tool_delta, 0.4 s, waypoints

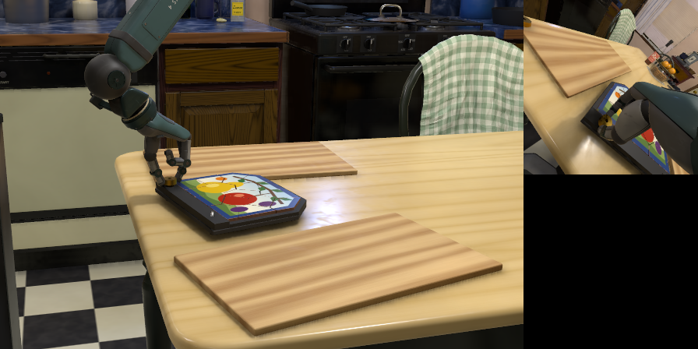R -163 405 1293, 2 100 6, 84 -4 54, 9, tips 15 29 124, 15 63 124, 7 43 68. Base. Camera 1198, 1 29 96, 100 -2 0

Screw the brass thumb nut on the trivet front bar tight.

R500500500500500500499t485502500i514499500m500501505 B500500500
